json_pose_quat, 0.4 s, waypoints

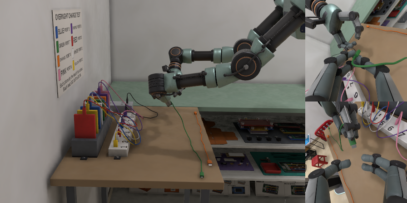R 581 -38 999, -4 71 -70, 90 -28 -34, 22, tips 0 -20 130, 12 19 131, -12 19 130. L 599 25 1014, 6 -89 -45, -62 32 -72, 0, tips 0 7 144, 12 -9 147, -12 4 143. Base. Camera 324 1416 1398, 22 -94 -27, -97 -23 1
{"right": {"position": [0.581, -0.038, 0.999], "rotation": [0.339, -0.779, -0.492, -0.189], "gripper": 0.022, "thumb": [0.000, -0.020, 0.130], "index": [0.012, 0.019, 0.131], "middle": [-0.012, 0.019, 0.130]}, "left": {"position": [0.599, 0.025, 1.014], "rotation": [0.147, 0.295, -0.799, 0.503], "gripper": 0.000, "thumb": [0.000, 0.007, 0.144], "index": [0.012, -0.009, 0.147], "middle": [-0.012, 0.004, 0.143]}, "base": [0.000, 0.000, 0.000]}

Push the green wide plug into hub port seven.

{"right": {"position": [0.579, -0.038, 1.001], "middle": [-0.012, 0.020, 0.130]}, "left": {"position": [0.596, 0.026, 1.015], "thumb": [0.000, -0.020, 0.126], "index": [0.012, 0.018, 0.132], "middle": [-0.012, 0.020, 0.133]}, "base": [0.014, -0.001, -0.020]}
